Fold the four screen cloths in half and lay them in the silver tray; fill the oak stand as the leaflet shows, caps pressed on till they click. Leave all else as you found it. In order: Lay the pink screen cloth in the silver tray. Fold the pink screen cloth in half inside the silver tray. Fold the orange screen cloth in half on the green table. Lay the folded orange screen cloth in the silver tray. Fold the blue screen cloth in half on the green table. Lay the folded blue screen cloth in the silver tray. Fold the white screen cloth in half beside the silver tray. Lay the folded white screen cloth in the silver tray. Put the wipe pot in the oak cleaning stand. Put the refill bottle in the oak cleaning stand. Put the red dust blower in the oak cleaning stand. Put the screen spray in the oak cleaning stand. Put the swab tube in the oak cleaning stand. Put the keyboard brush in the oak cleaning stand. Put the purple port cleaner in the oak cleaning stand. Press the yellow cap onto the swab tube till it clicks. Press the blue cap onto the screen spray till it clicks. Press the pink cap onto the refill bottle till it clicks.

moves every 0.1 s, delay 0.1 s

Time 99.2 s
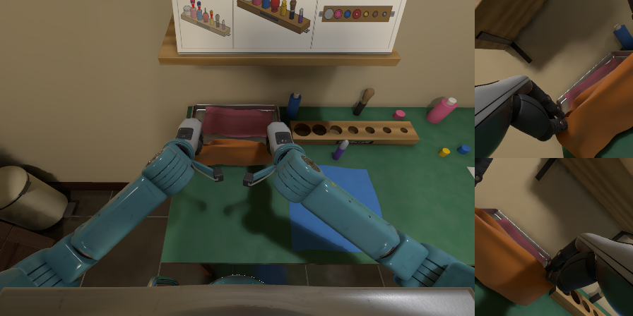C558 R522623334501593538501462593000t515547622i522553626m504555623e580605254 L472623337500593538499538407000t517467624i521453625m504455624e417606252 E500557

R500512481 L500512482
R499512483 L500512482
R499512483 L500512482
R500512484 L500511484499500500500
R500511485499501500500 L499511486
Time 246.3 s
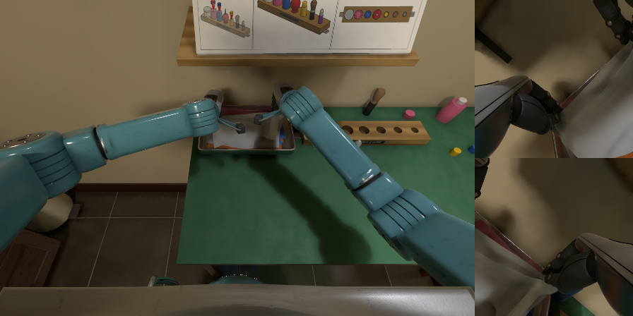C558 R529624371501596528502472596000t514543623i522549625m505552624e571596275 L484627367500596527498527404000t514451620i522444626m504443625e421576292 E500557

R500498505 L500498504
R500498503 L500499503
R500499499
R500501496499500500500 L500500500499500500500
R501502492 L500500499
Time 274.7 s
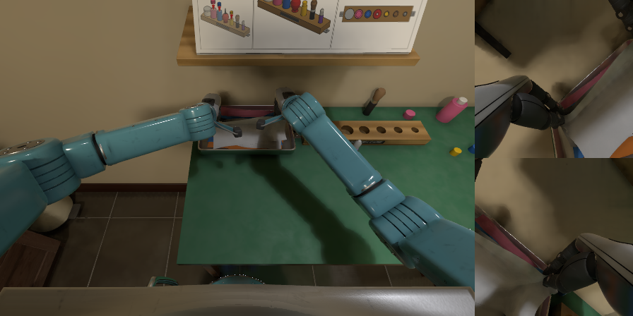C558 R530626369501596527502473596000t514538625i521548625m503547626e571598273 L482630367500596527498527404000t516456625i522446626m505458623e420578291 E500557

R500500507 L500500506
R500500503
L500500501
hold
hold
hold
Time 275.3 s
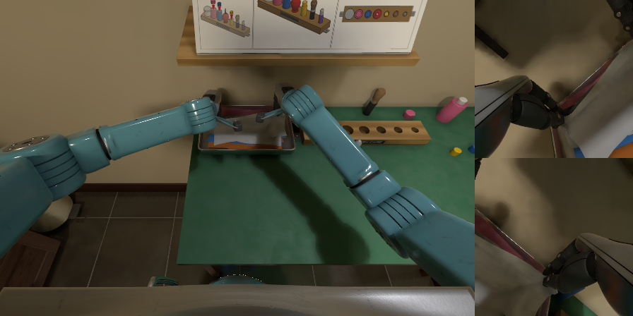C558 R530626372501597526502474597000t514538625i521548625m503547626e570596276 L482630370500597526498526403000t516456625i522446626m505458623e422577292 E500557

R500497496501500500500 L500495497e496496501
R500494492502500500500 L500490494502500500500e493495501
R500491488502500500500 L500486492503500500500
R500490486503500500500 L499484491503500500500
R500489485504500500500 L499483489503500500500
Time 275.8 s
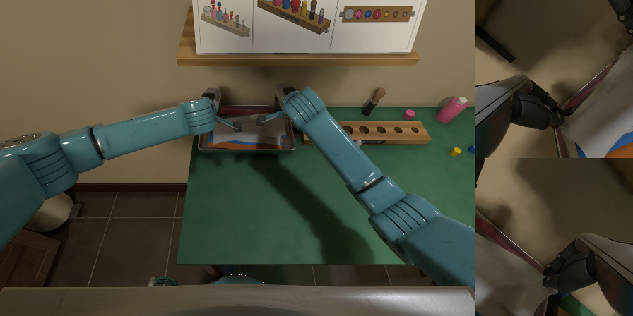C558 R530623369501596529502471596000t514538625i521548625m503547626e572597273 L482626367501596529498529404000t516456625i522446626m505458623e420576292 E500557

R500490483503500500500 L500484488503500500500
R499491483503500500500e509504490 L500488487503500500500
R500494483503500500500 L500492486503500500500
R500499482 L500497485
R499502481501500500500 L500501483501500500500
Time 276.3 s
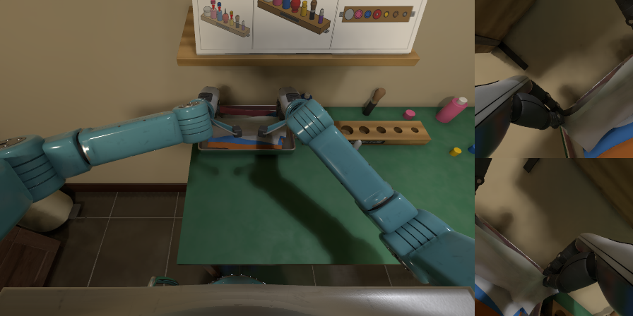C558 R530619360500594535502465594000t514538625i521548625m503547626e576600267 L482619360501594535498535406000t516456625i522446626m505458623e415576290 E500557

R499506480501500500500 L500505482501500500500
R500508479501500500500 L499508480501500500500
R500508479501500500500 L500509478501500500500e494506493
R500509479 L500510477501500500500e495506493
R500510479501500500500 L500510478e496507492
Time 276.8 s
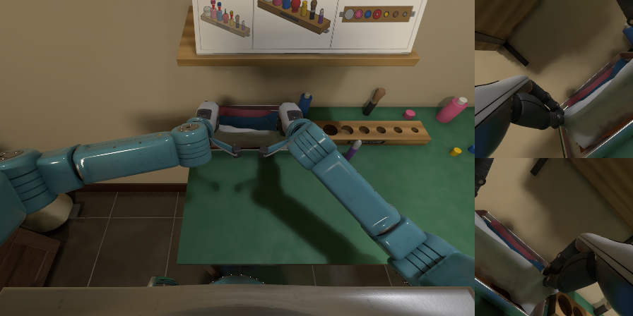C558 R530622349500593536502464593000t514538625i521548625m503547626e579604258 L482622350501593536498536407000t516456625i522446626m505458623e411579286 E500557

R499510480 L499510479501500501500e497508492
R499511480501500500500 L500510480
R500512481 L500511481501500500500
R500512482 L500512482
R500513482501500500500 L499513482
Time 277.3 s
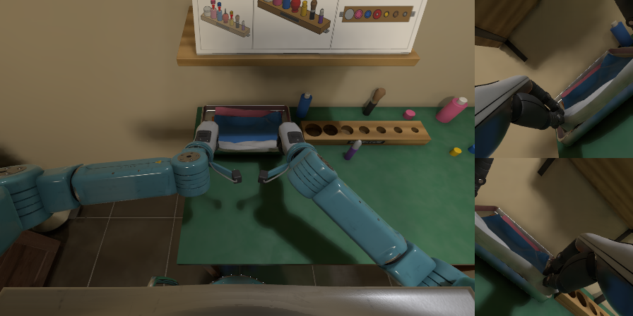C558 R530628338500593538502462593000t514538625i521548625m503547626e581607248 L482628339501592538498538408000t516456625i522446626m505458623e410584282 E500557

R499513482 L500514483501500500500
R499513483e504502485 L500514483
R500513484e504501486 L500513483
R500512484e503501486 L499512484
R500511484e503500486 L500511484
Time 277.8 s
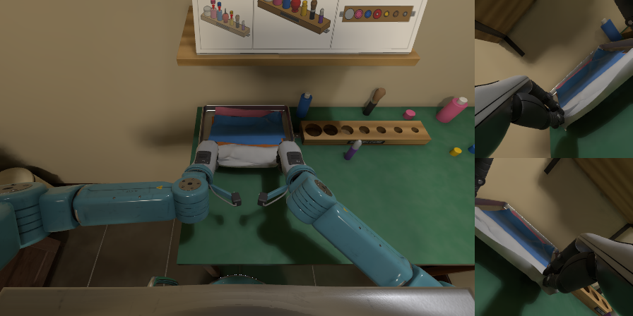C558 R530635329500592539502461592000t514538625i521548625m503547626e583608239 L482635330501592539498539408000t516456625i522446626m505458623e409589277 E500557

R500510484e502500486 L500510484
R500510485e502500487 L500510485
R500510485 L500509486
R500509486 L500509486499500500500e500503496
R500508486499500499500 L500508485
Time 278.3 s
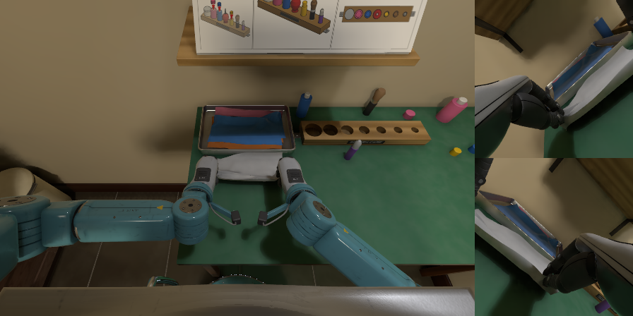C558 R529640321500592539502461592000t514538625i521548625m503547626e584608232 L481640322501592539498539408000t516456625i522446626m505458623e408592272 E500557

R499507486 L500507486499500500500
R500505486499500500500 L499506486
R500504485 L499504486499500500500
R500504485499500500500 L500503485
R499504485 L500503484499500500500
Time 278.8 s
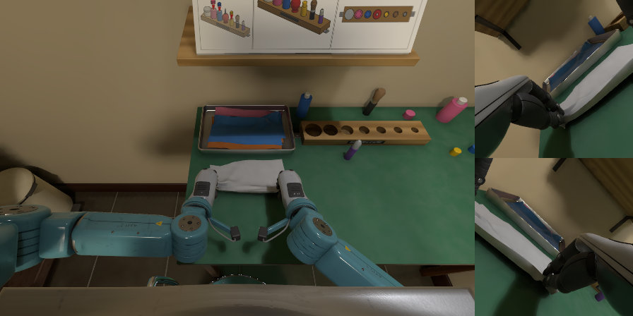C558 R529643313501593537501463593000t514538625i521548625m503547626e585608225 L481643314501593537498537407000t516456625i522446626m505458623e408594269 E500557

R499503484499501500500 L500504484
R500502484 L500503484498500501500e500502497
R500502484498500500500 L500502484e500502498
R500502486 L500502487499500500500
R500502488e504498495 L500502488499500500500
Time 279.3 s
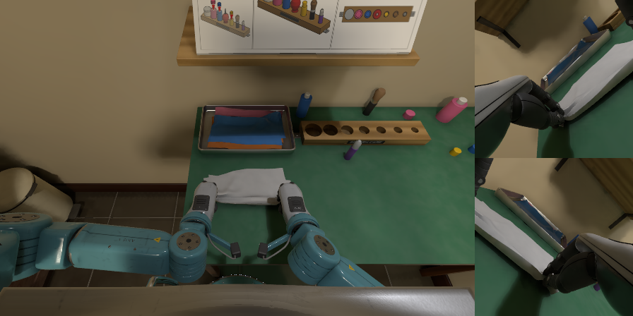C558 R529644304501594535502465594000t514538625i521548625m503547626e586607219 L481644305501594535498535407000t516456625i522446626m505458623e408596267 E500557

R500501492 L499501491
R500501495499500500500 L500501495
R500501497 L500501498
hold
R500500500
